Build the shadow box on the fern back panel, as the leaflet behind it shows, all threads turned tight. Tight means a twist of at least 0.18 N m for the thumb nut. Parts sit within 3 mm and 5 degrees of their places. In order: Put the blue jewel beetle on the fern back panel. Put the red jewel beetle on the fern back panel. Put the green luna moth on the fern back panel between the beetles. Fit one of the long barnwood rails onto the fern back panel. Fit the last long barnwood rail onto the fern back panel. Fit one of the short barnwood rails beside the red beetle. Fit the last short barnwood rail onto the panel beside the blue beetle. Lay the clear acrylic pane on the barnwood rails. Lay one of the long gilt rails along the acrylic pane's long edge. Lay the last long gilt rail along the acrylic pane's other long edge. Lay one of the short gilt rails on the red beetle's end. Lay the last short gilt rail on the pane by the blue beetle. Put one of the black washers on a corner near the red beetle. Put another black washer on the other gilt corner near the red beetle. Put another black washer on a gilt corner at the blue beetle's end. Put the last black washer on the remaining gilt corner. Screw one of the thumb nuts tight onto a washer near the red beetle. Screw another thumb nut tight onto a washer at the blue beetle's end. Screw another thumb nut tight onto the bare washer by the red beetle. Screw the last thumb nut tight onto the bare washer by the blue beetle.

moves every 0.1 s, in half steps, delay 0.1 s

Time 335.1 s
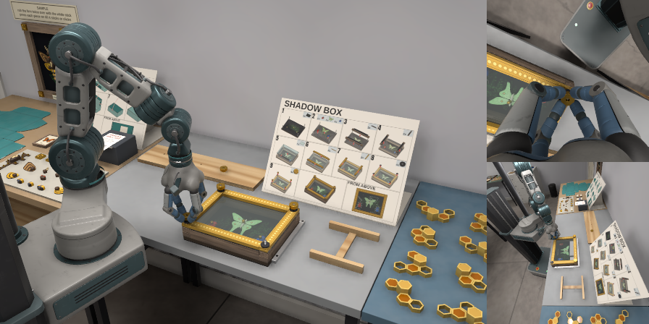C529 R454690529500600500443500582018t500481657i519500657m500518657r481500657e403575528

R500502500500620500500
R500502500499620502500e499504497
R500502500500620500500
R500502500500620500500
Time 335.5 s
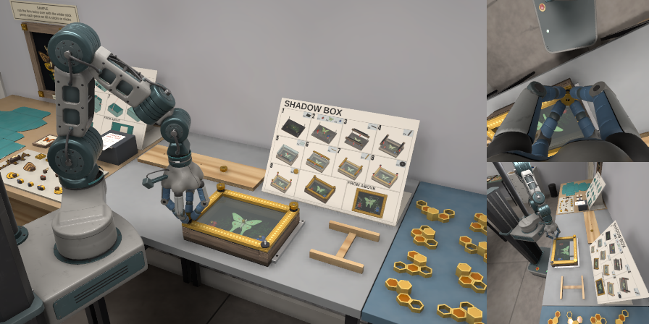C529 R454690529500600500536500593018t500481657i518500657m500518657r481500657e402575528

R500502500502620501500
R500502500502620501500e501502498
R500502500500620500500
R500502500500620500500
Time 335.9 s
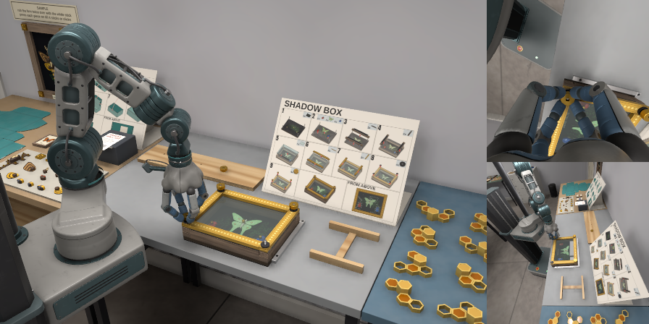C529 R455690529500600500591500542018t500481657i519500657m500518657r481500657e402575528

R500502500500620500500
R500502500500620500500e502502496
R500502500502620501500
R500502500502618501500
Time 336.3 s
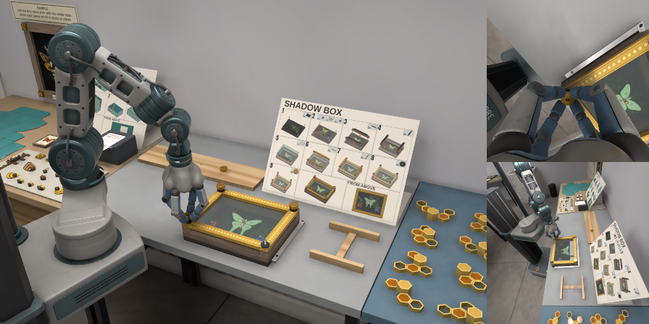C529 R455690529500600499590500457018t500481657i518500657m500518657r481500657e403575528

R500502500500620500500
R500502500500620500500e497504497
R500502500500620500500
R500502500500620500500
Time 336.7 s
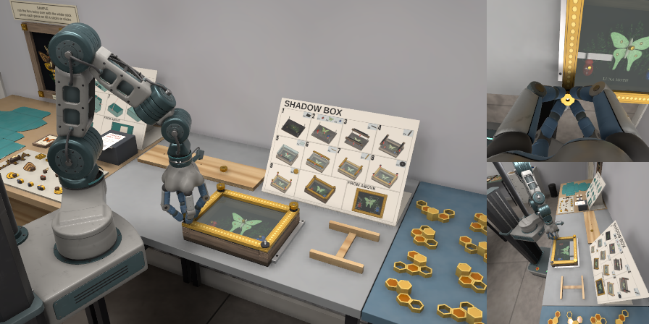C529 R455690528500600500525500403018t500481657i518500657m500518657r481500657e403575528

R500502500500620500500
R500502500500618500500e497502497
R500502500500620500500
R500502500500620500500
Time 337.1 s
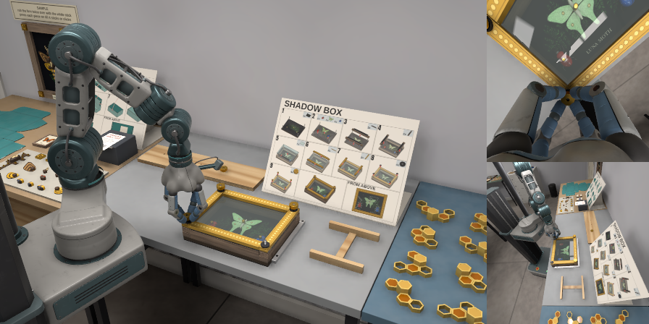C529 R455690528500600500442500418018t500481657i519500657m500518657r481500657e403575528

R500502500500612500500
R500502500500570500500
R500502500500528500500
hold
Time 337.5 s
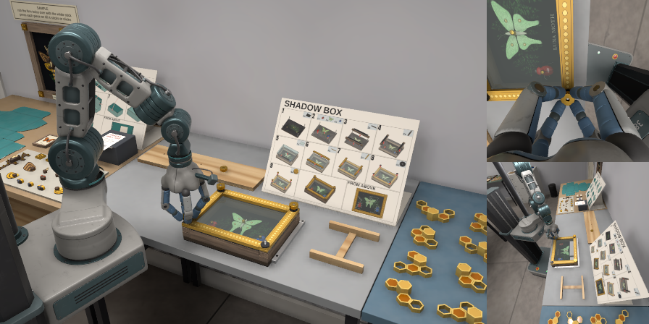C529 R454690528500600500402500480018t500481657i519500657m500518657r481500657e403575528

hold
Rt500510496i484500492m500482491r516500492
R500502500500494500500t500503498i495500497m500494497r506500497
R500500500500488500500t500499500i501500500m500501500r499500500
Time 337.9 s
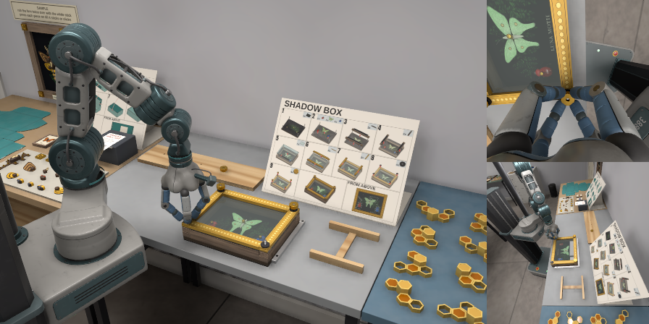C529 R454690528500600500402500481018t500481657i519500657m500518657r481500657e403575528

R500500500500474500500t500497500i503500500m500503500r497500500
R500500500500438500500t500496500i504500500m500504500r496500500
R500500500500404500500
R500498500500388500500
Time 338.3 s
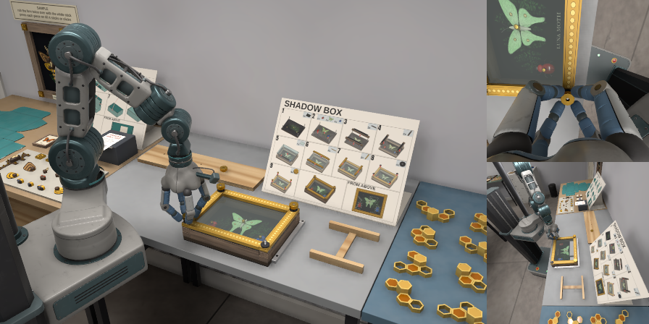C529 R454690528500600500409500459025t500478657i522500657m500521658r478500657e403575528

R500498500501386498500m500502500
R500498500501388498500i501500500r499500500e493504491
R500498500500388500500t500499500
R500498500500386500500m500501500
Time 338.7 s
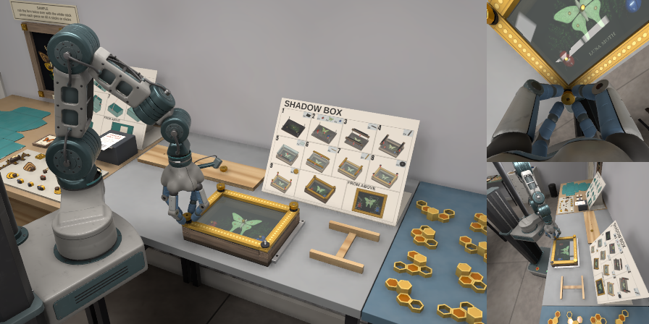C529 R455690529500600500467500406029t500476657i524500657m500524658r476500657e402575528

R502500501500386500500r499500500
R500500500500388500500
R500500500500388500500
R502500501500388500500e495508491
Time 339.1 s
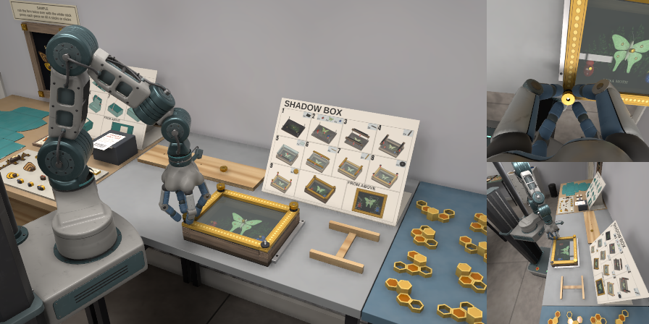C529 R454690529500600500547500412031t500475657i524500657m500525658r475500657e401575527

R501500498500386500500
R499500497500386500500
R500500500500388500500
R502500501498388499500
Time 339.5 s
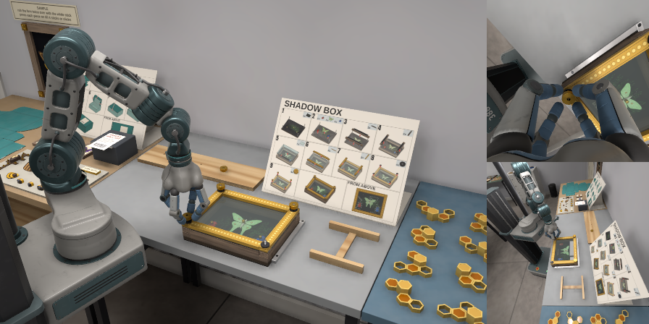C529 R454690528500600500597500475031t500475657i524500657m500525658r475500657e401577525

R500500500500388500500
R500500500500388500500
R500500500500386500500
R500500500500386500500
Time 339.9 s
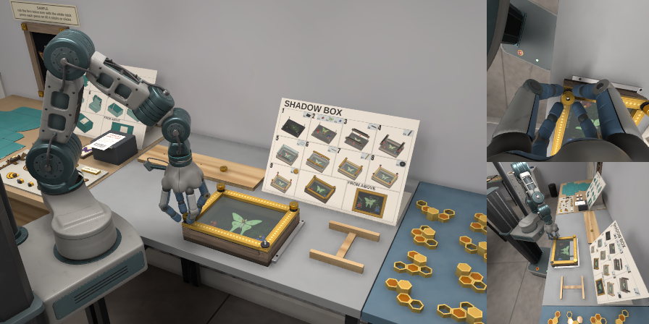C529 R455690529500600500578500562031t500475657i524500657m500525658r475500657e400577524

R500500500500388500500e501498503
R502500501500388500500
R502500501500386500500
R498500499500386500500
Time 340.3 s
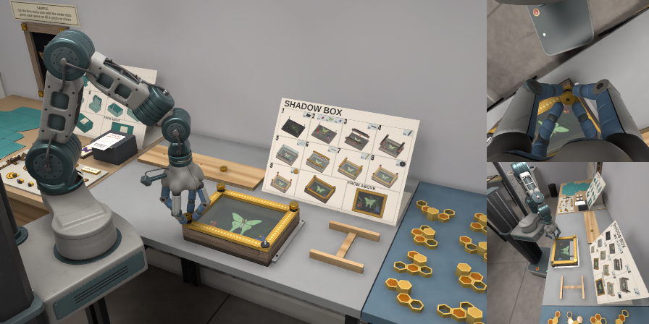C529 R455690529500600500517500598031t500475657i524500657m500525658r475500657e400577524

R498500499501388498500
R500500500500388500500e500496504
R500500500498388499500
R502500501498386499500
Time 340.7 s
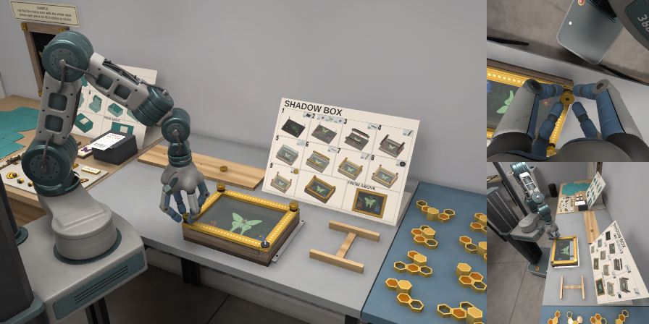C529 R454690528500600500439500579031t500475657i524500657m500525658r475500657e400577524

R500500500500394500500
R501500498500434500500
R500500500500474500500
hold
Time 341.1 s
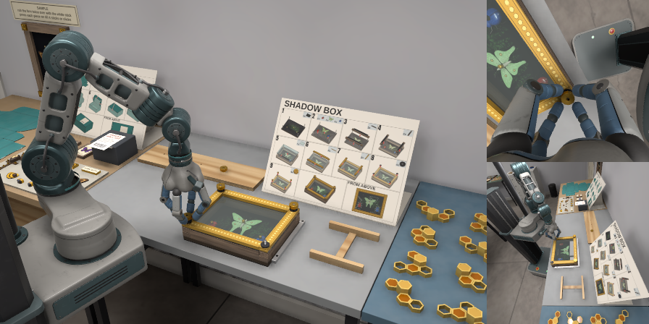C529 R455690528500600500402500522031t500475657i524500657m500525658r475500657e400578524

hold
R500502500500502500500t500504501i496500501m500495500r504500501
R500502500500504500500
R500500500500512500500t500505500i496500500m500495500r505500500
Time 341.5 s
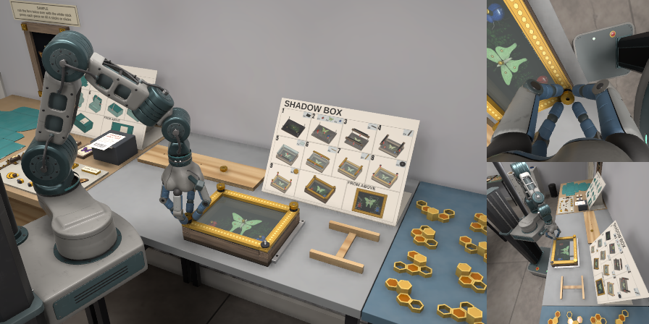C529 R454690529500600500402500520029t500476657i524500657m500524658r476500657e400578524

R500500500500524500500i494500500m500495500r506500500
R500500500500560500500i497500499m500498499r503500499
R500500500500596500500t500508497i489500495m500490495r511500495
R500500500500614500500t500513494i482500490m500482490r519500490
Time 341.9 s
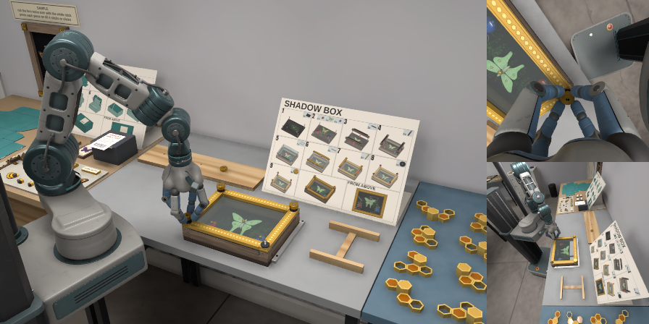C529 R454690529500600500409500541023t500479658i521500658m500521658r479500659e400577524

R500500500500618500500t500516492i477500487m500477487r524500487
R500500500500620500500r523500487
R500500500500620500500
R500498500502620501500
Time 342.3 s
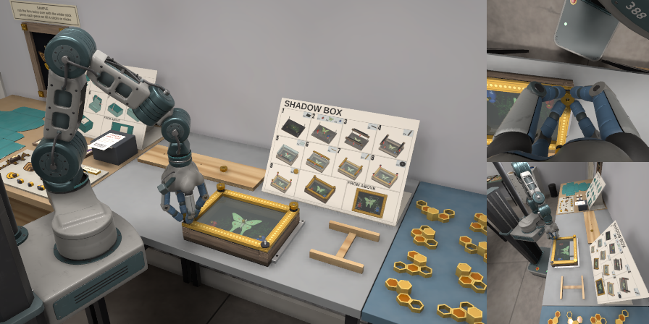C529 R454690529500600500471500596019t500481657i519500657m500519657r480500658e401576526

R500498500502622501500
R500500500500622500500
R500500500500620500500
R500498500500620500500
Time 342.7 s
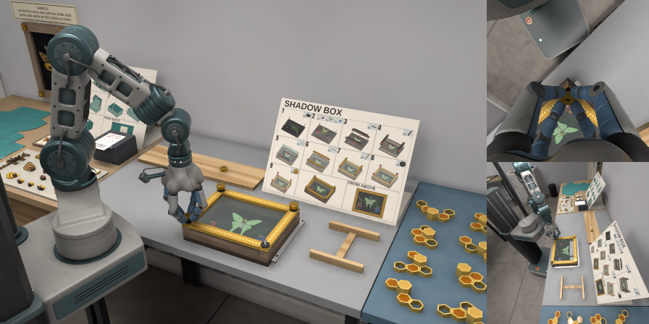C529 R454690529500600500556500583019t500481657i519500657m500519657r481500657e402575527

R500500500500620500500
R500500500500620500500
R500498500502620501500
R500500500502620501500
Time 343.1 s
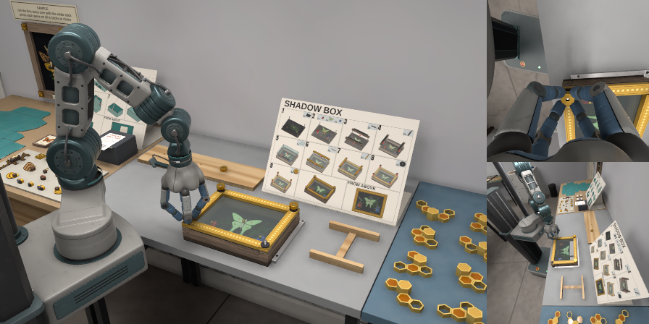C529 R454690529500600499599500511019t500481657i519500657m500519657r481500657e403575528

R500500500500620500500e495502496
R500500500500620500500
R498498499501620498500
R500500500500622500500
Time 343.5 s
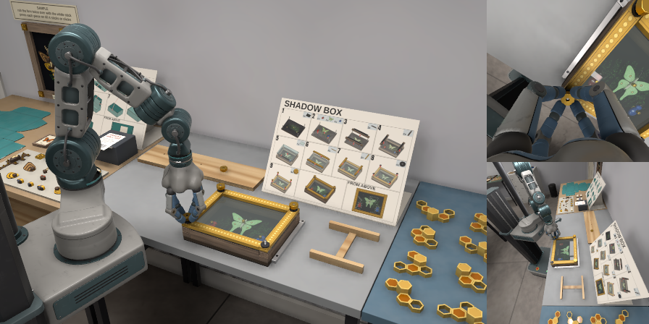C529 R454690529500600500572500431019t500481657i519500657m500519657r481500657e403575528

R500500500500622500500e497502497
R500498500500620500500
R500498500500620500500
R500500500500620500500
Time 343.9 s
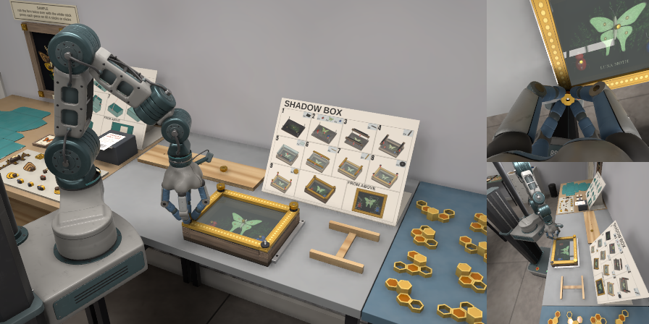C529 R454690528500600500492500400019t500481657i519500657m500519657r481500657e403575528

R500498500500620500500
R500498500500620500500e497502497
R500500500500612500500
R500498500501572498500
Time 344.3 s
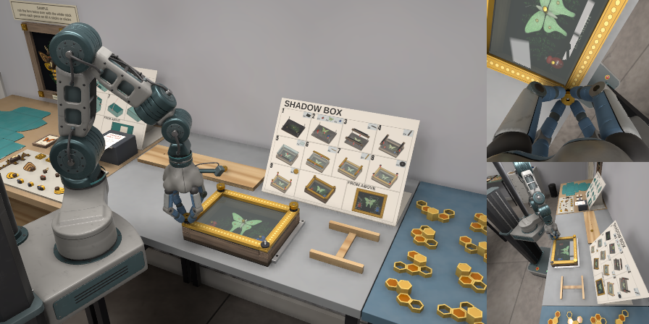C529 R455690529499600500418499442019t500481657i519500657m500519657r481500657e403575528

R500498500500528500500
hold
hold
hold
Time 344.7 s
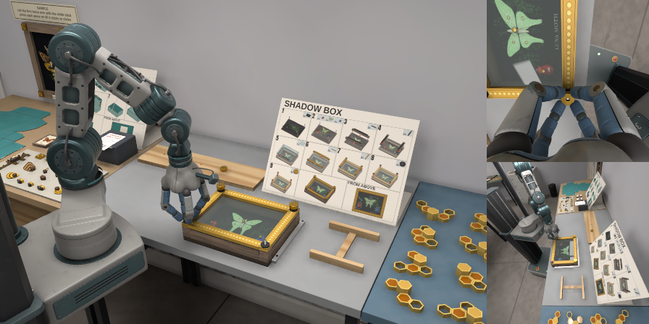C529 R455690528500600500404500471019t500481657i519500657m500519657r481500657e403575528

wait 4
Rt500507497i489500495m500488495r512500495
R500496500500498500500t500501500i499500500m500501500r501500500
R500496500500490500500t500498500i502500500m500502500r498500500
R500498500500476500500t500496500i504500500m500504500r496500500
R498498499500440500500i503500499r497500499
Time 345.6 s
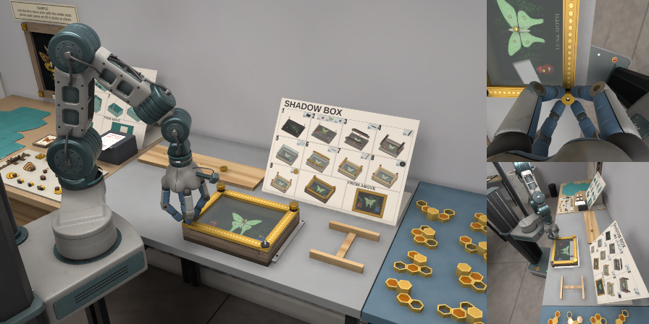C529 R455690529500600500405500468023t500480658i521500658m500521658r479500658e403575528

R498500499500404500500
R500500500500386500500t500499500r498500500e494506493
R500500500500382500500t500499500i501500500m500501500
R498498499500380500500r499500500
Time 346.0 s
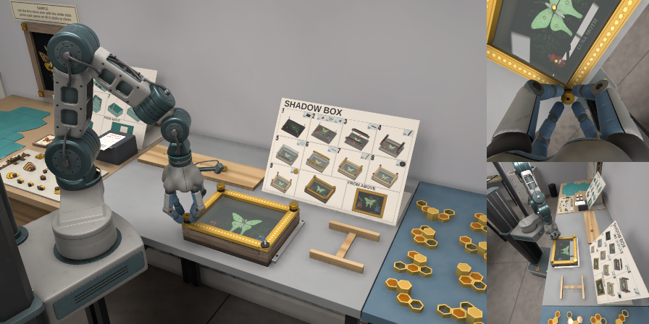C529 R455690529500600500440500420028t500476657i524500657m500524658r476500657e402575528

R502500501500380500500t500499500
R502500501500380500500i501500500
R500500500500380500500
R500500500500380500500e495506491
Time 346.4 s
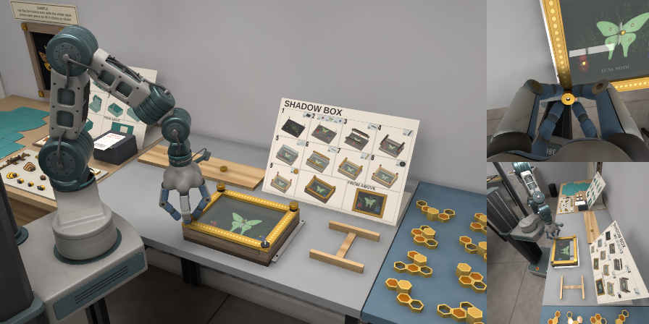C529 R454690529500600500523500403030t500475657i524500657m500524658r475500657e401576527

R500500500500380500500
R498500499500380500500
R500500500500380500500
R503500499500380500500
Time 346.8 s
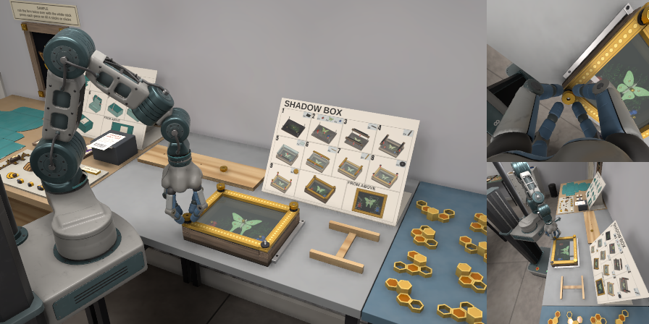C529 R454690529500600500594500466030t500475657i525500657m500524658r475500657e400577525

R500500500500380500500
R500500500500380500500
R500500500500380500500
R500500500500380500500
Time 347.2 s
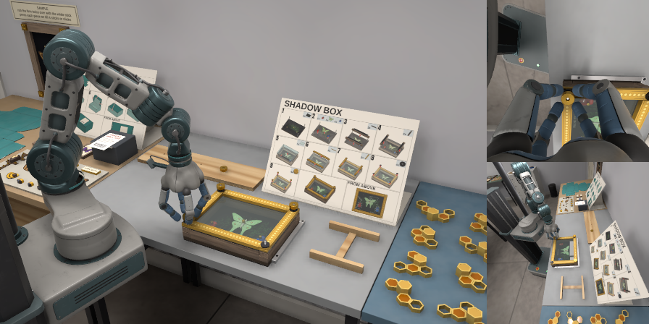C529 R454690529500600500591500541030t500475657i525500657m500524658r475500657e400577525

R500500500498380499500
R500500500498380499500e501498503
R500500500500380500500
R502500501500380500500
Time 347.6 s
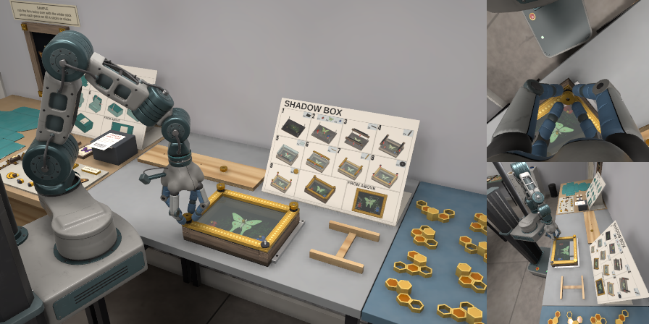C529 R454690528500600500527500596030t500475657i525500657m500524658r475500657e400577524

R500498500500380500500e500498504
R500498500500380500500
R502500501500380500500
R499500497500380500500
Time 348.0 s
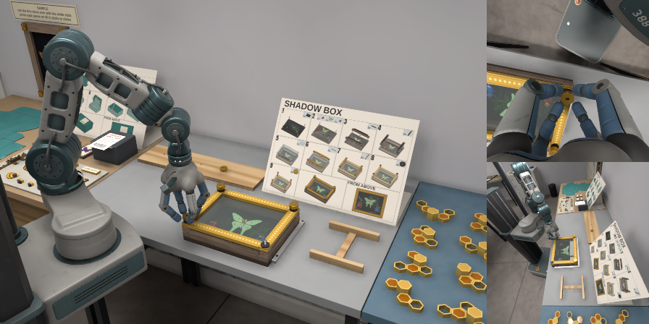C529 R455690529500600500443500582030t500475657i525500657m500524658r475500657e400577525

R498500499500388500500
R502500501500428500500
R500500500
hold
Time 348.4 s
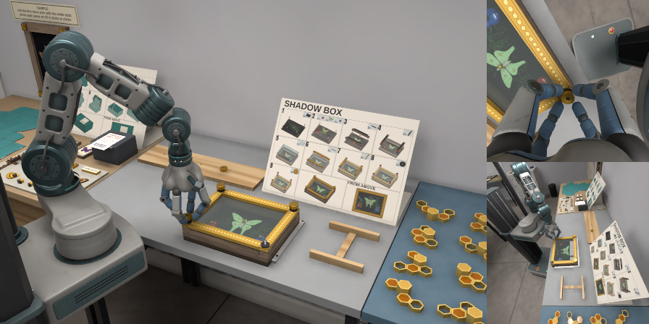C529 R455690529500600500402500521030t500475657i525500657m500524658r475500657e400578524

hold
hold
hold
R500502500
hold
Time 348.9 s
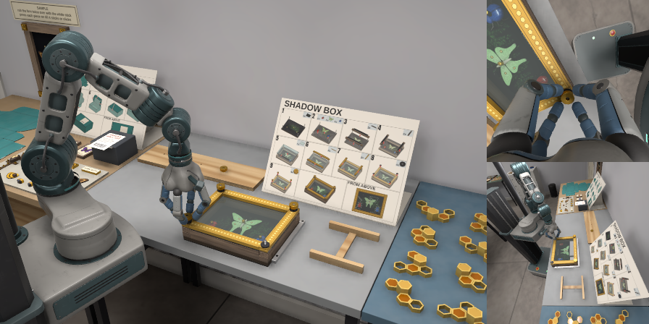C529 R454690529500600500402500521030t500475657i525500657m500524658r475500657e400578524

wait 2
Rt500505500i496500500m500495500r505500500
R500502500500502500500
R500502500500510500500t500505500i496500500m500495500r505500500
R500500500500524500500t500500499i496500500m500495500r505500500
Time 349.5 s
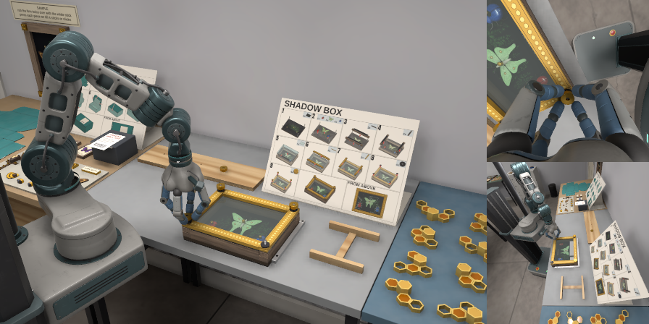C529 R454690529500600500402500522024t500478658i523500657m500522658r478500658e400578524

R500500500500560500500t500501499i499500500m500498499r501500499
R500502500500596500500t500507497i491500496m500490495r510500495
R501502498500614500500t500513494i483500491m500483490r518500490
R501500498500618500500t500516492i478500488m500477487r523500487
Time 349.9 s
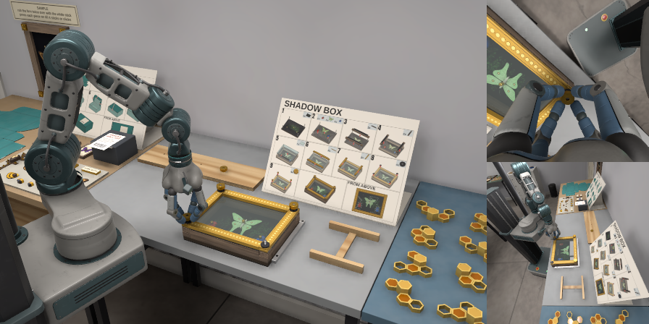C529 R454690529500600500419500559022t500479657i521500658m500520658r479500658e401577525

R500500500500620500500r522500488
R500498500500620500500t500514493i480500489
R500498500500620500500e500500500
R500498500500620500500
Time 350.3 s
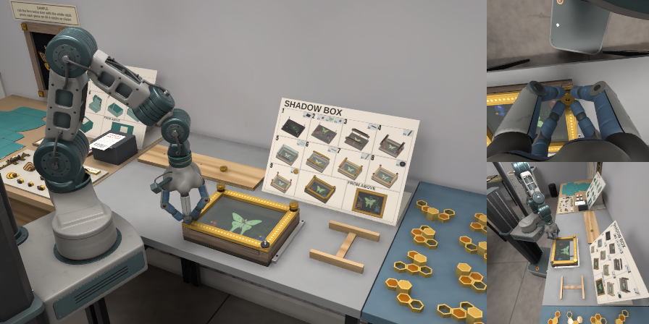C529 R454690529500600500493500600019t500481656i519500657m500519657r481500657e401576526

R500498500500620500500
R500500500502620501500
R500498500502620501500
R500498500500620500500
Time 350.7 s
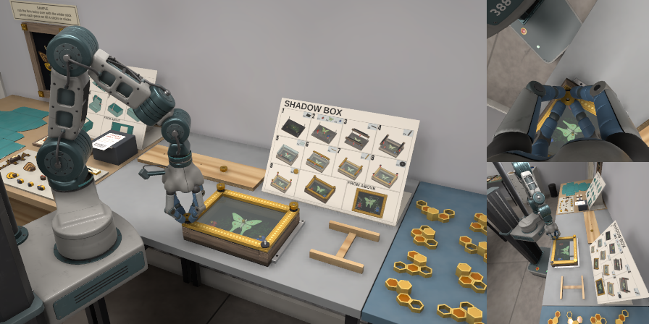C529 R455691529500600500572500569019t500481656i519500657m500519657r481500657e402576527

R500500500500620500500
R498500499500620500500
R500498500502620501500
R500498500502620501500
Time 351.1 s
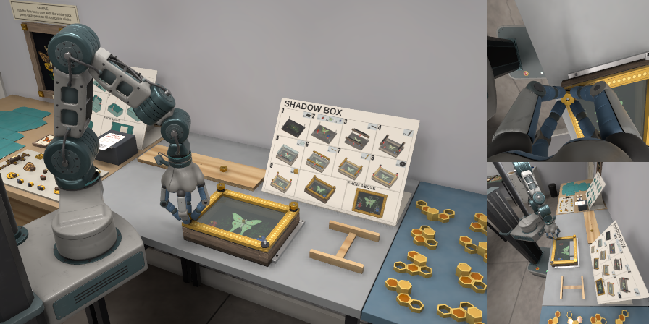C529 R455691528500600500598500478019t500481656i519500657m500519657r481500657e403575528

R500500500500620500500e497502497
R500500500500620500500
R500498500501620498500
R500500500500620500500
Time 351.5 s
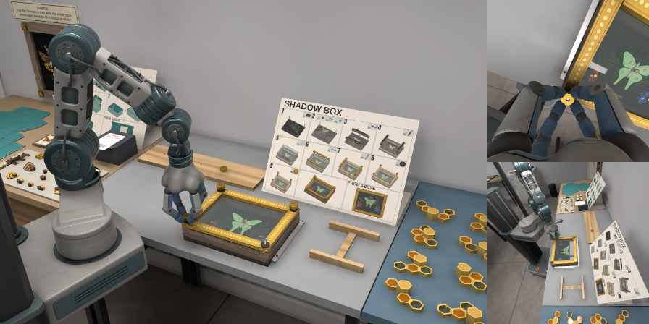C529 R454691528500600500555500417019t500481656i519500657m500519657r481500657e403575528

R500498500500620500500e496502498
R500498500500620500500
R500498500501620498500
R500500500500620500500
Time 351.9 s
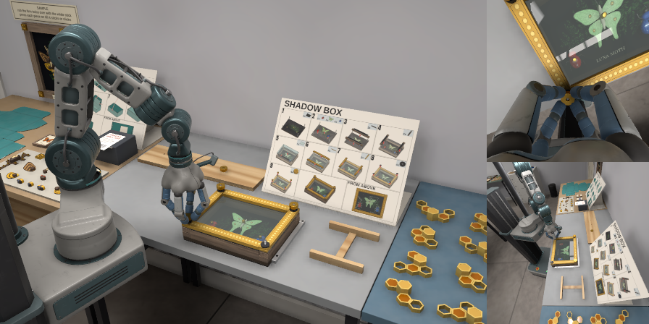C529 R454691528500600500471500404019t500481656i519500657m500519657r481500657e403575528

R500498500500620500500
R500498500500612500500
R500498500500572500500
R500498500500528500500
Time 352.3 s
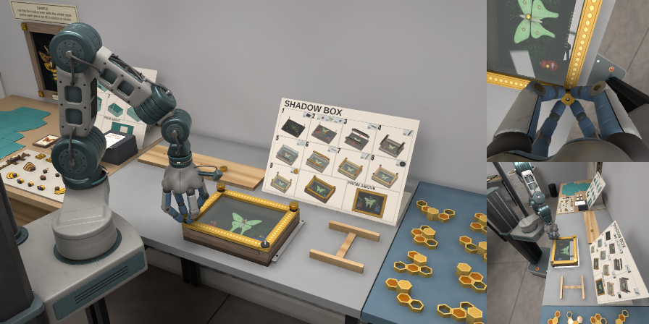C529 R454691528500600500409500459019t500481656i519500657m500519657r481500657e403574529

Rt500511495i483499491m499481490r518499491
Rt500509497i486499493m499485493r515499493
Ri486499493r515499493
Rt500509496i486499493m499485492r515499493
Ri486499493m499484492
R500498500
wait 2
Rt500505498i493500496m500492496r508500496
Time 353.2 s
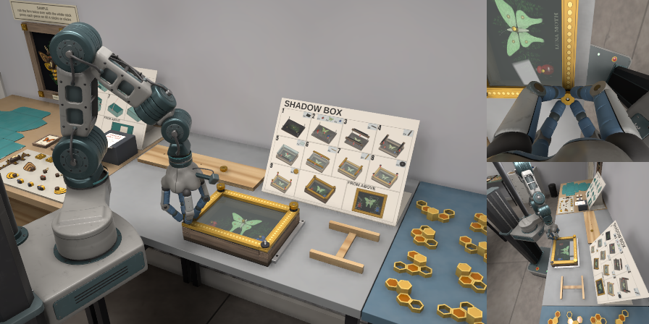C529 R454691528500600500405500470020t500480657i520500657m500519657r481500657e403574529

R500498500500496500500t500500501i500500499m500499500r499500500
R500498500500490500500t500498500i502500500m500502500r498500500
R500498500500476500500t500496500i504500500m500504500r496500500
R500498500500440500500
R500500500500404500500i502500500m500503500r497500500e494504493
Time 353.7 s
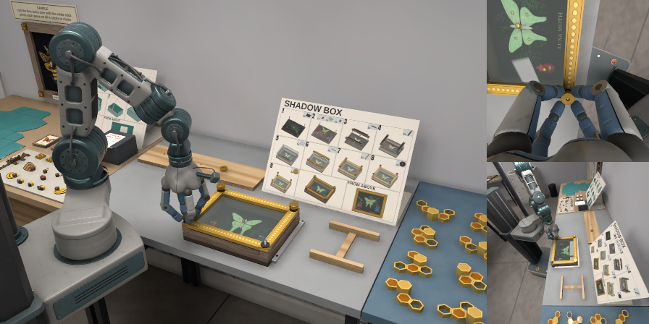C529 R454690529500600500410500457026t500477657i523500657m500522657r478500657e403574529

R500500500500386500500m500502500
R498500499500382500500t500499500i501500501m500502500
R503500499500380500500r499500500
R503500499500380500500
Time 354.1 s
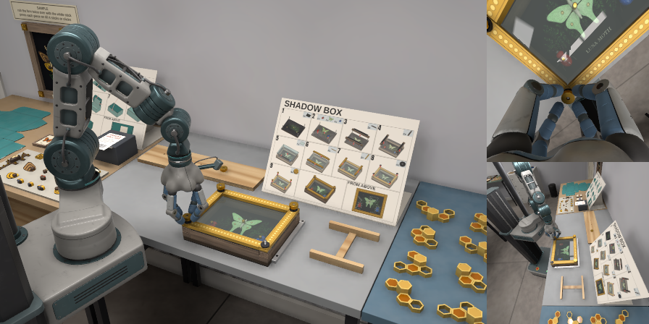C529 R454690529500600500460500409030t500476657i524500657m500524657r476500657e402575528

R500498500500380500500
R500500500500380500500
R500500500500380500500e495506491
R500500500500382500500
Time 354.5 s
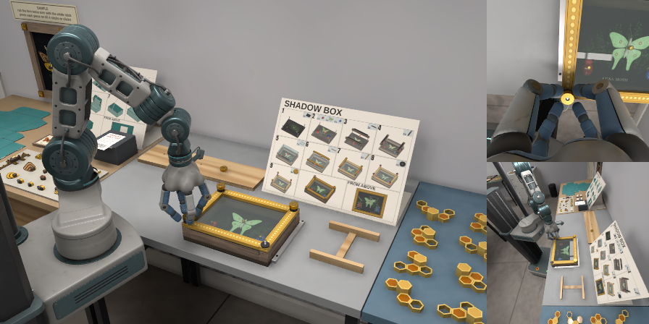C529 R455690529500600500545500411031t500475657i525500658m500525657r475500657e402575528

R498500499500382500500
R500500500500380500500
R502500501500380500500
R500500500500380500500
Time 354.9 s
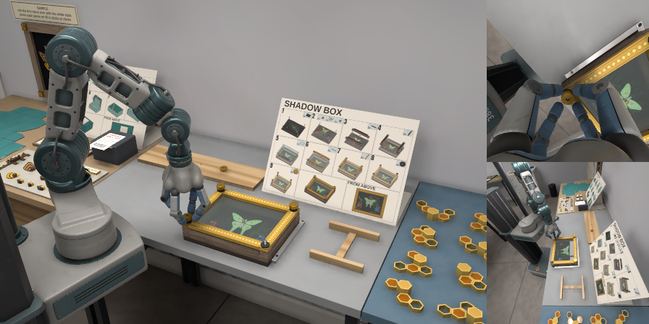C529 R455690529500600500597500476031t500475657i525500658m500525657r475500657e401576526

R500500500500380500500e495508491
R500500500500380500500
R498498499498380499500
R500500500498380499500
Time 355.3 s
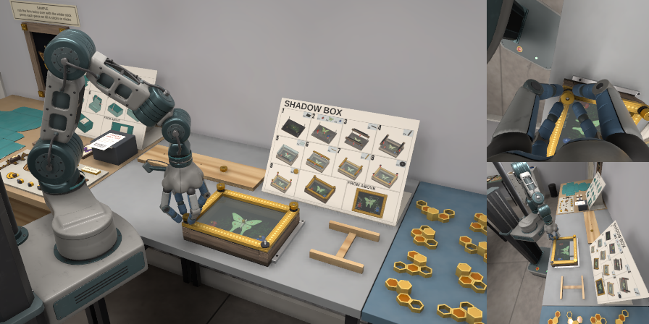C529 R454690528500600501580500560031t500475657i525500658m500525658r475500657e400577525

R500500500500382500500
R500500500500382500500e505496504
R502500501500380500500
R502500501498380499500
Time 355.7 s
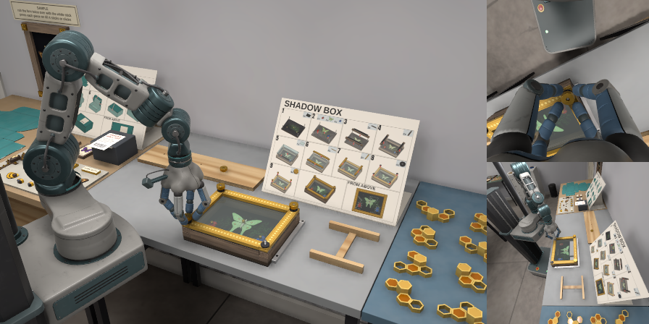C529 R454690528500600500506500600031t500475657i525500658m500525657r475500657e400577524

R498500499500380500500
R498500499500380500500
R503500499500380500500
R500500500500388500500
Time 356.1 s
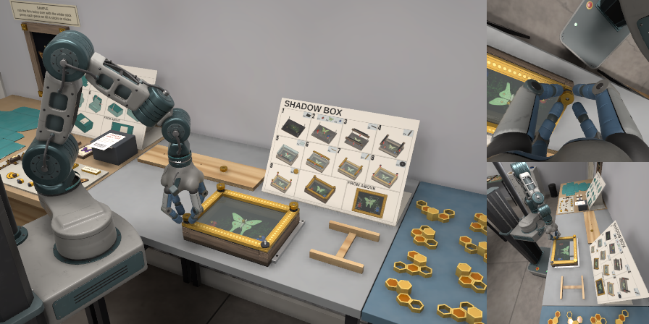C529 R454690529500600500420500560031t500475657i525500658m500525657r475500657e400578524

R500500500500430500500
R500500500500474500500
hold
hold
